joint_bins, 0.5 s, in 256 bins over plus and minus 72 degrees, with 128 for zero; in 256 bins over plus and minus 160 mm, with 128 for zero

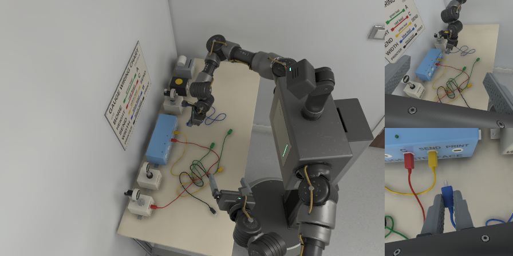R joints 74 49 -96 118 -68 -42 -22, 502 -314 936, 42 -5 -90, -11 -99 0, 15. L joints 57 71 -17 143 -48 28 -100, 359 190 1330, 17 -92 -36, -91 0 -43, 110. Torso joints 848. Base. Camera 415 605 2345, 5 -53 -85, -100 4 -8

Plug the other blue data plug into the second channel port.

130 93 118 98 128 130 150 0 128 128 128 128 128 128 128 255 129 128 128 128
